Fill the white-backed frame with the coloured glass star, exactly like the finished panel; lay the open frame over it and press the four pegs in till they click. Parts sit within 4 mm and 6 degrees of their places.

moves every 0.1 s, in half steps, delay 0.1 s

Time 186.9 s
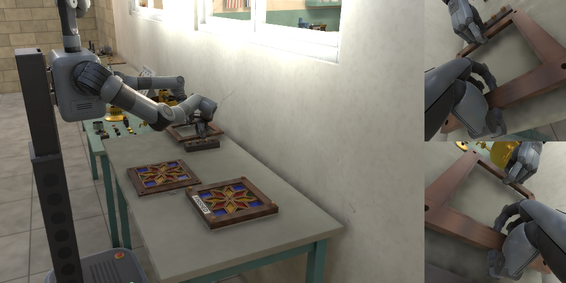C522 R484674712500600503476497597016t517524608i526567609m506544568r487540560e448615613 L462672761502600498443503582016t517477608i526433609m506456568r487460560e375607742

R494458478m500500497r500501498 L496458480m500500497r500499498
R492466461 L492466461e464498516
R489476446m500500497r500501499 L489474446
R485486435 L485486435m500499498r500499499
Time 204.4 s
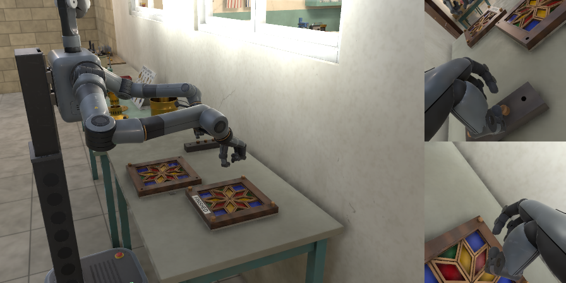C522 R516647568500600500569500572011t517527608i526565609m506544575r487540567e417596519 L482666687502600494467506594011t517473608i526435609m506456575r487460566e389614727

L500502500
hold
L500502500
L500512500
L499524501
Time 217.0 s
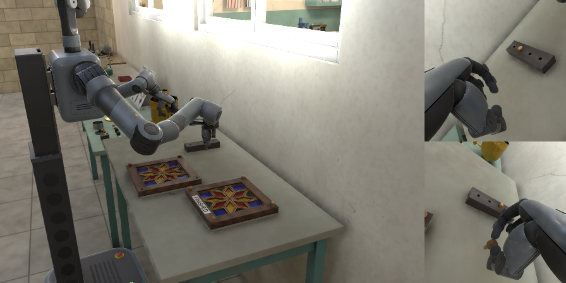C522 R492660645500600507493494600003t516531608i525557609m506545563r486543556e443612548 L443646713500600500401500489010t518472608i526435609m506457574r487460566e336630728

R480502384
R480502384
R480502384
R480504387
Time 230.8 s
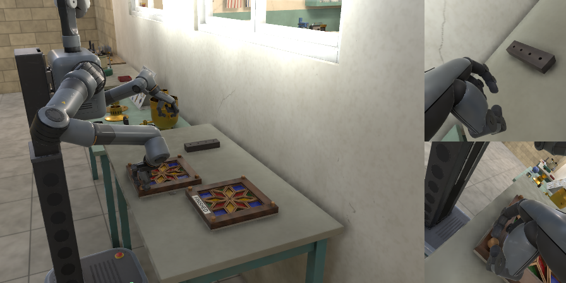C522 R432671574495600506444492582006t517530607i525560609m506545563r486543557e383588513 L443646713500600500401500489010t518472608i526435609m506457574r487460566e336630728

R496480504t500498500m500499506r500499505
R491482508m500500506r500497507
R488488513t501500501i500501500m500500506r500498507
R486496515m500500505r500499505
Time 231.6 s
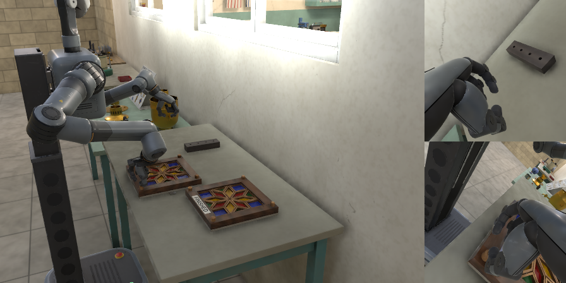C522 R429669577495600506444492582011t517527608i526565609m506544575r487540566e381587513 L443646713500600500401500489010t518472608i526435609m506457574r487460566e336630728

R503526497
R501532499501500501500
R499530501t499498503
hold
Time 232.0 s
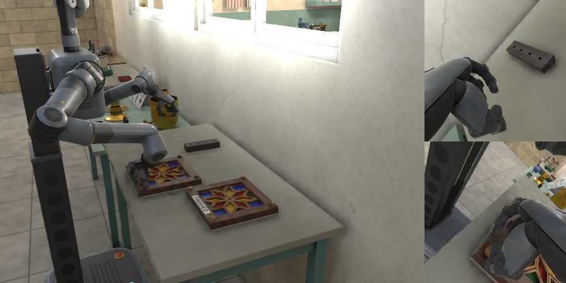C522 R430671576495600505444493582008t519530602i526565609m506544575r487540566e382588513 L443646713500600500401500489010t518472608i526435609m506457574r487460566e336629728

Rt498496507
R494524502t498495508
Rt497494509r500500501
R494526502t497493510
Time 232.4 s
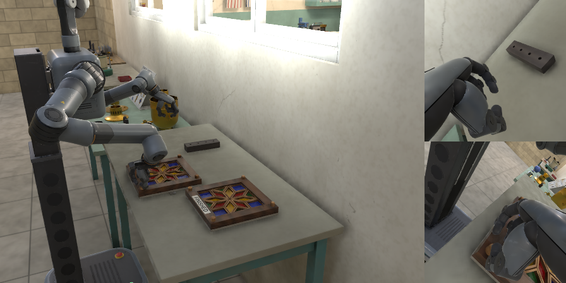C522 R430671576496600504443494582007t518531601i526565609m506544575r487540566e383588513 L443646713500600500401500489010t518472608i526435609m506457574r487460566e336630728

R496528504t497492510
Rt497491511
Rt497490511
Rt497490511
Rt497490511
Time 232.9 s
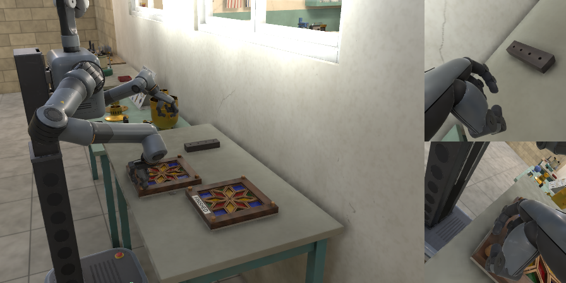C522 R430671576496600504443494582008t518530603i526565609m506544575r487540567e383588513 L443646713500600500401501489010t518472608i526435609m506457574r487460566e336630728

R497528500t497490511
R496508501t496490511e503500500
R496486501t496489510
R502468496t497490508
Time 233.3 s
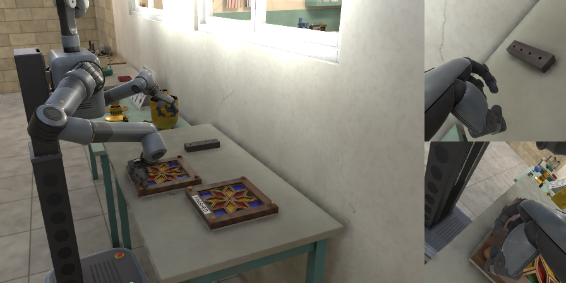C522 R429669577495600504444494582011t517527609i526565609m506544575r487540567e382586512 L443647713500600500401500489010t518472608i526435609m506457574r487460566e336630728

R508452491t498492504e474502504
R514442474t501503497e459530515
R520442453t502508494e455552524
R529452434t502507494e470548521
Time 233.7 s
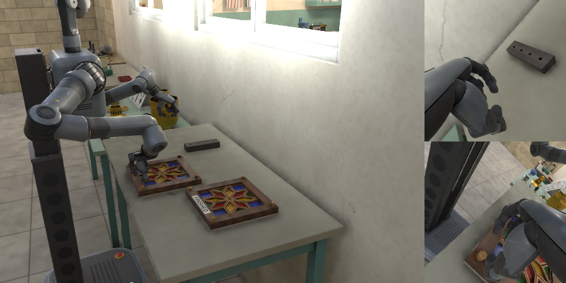C522 R431661574495600506444492582018t515520614i526565609m506544575r487540567e377588513 L443646713500600500401500489010t518472608i526435609m506457574r487460566e336630728

R539464420e497524508
R542472417e514504498
R538474423t501501499e520492493
R529478437
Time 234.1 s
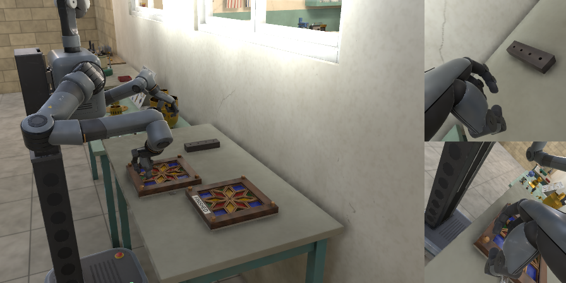C522 R438652559494600507444491582011t517527608i526565609m506544575r487540567e374594516 L443646713500600500401500489010t518472608i526435609m506457574r487460566e336630728

R520484456
R511492477
R505498493
hold
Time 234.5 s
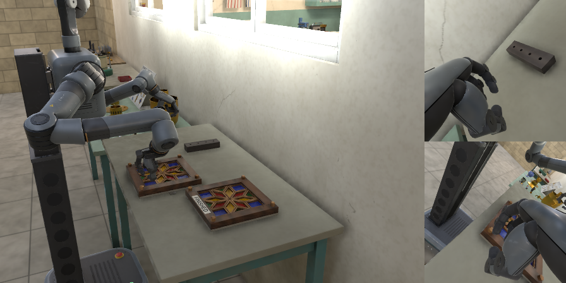C522 R443648549494600507444491582010t517527607i526565609m506544575r487540567e377593515 L443646713500600500401500489010t518472608i526435609m506457574r487460566e336630728

hold
hold
hold
hold
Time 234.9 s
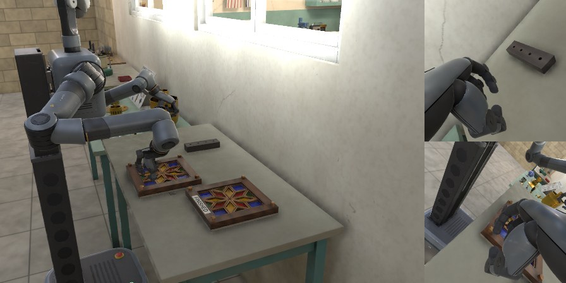C522 R443648549494600506444492582010t517527607i526565609m506544575r487540567e377593515 L443646713500600500401500489010t518472608i526435609m506457574r487460566e336630728

hold
hold
hold
hold
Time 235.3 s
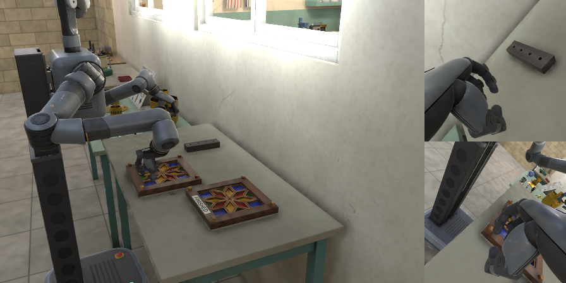C522 R443648549494600506444492582010t517527607i526565609m506544575r487540567e377593515 L443646713500600500401500489010t518472608i526435609m506457574r487460566e336630728

done
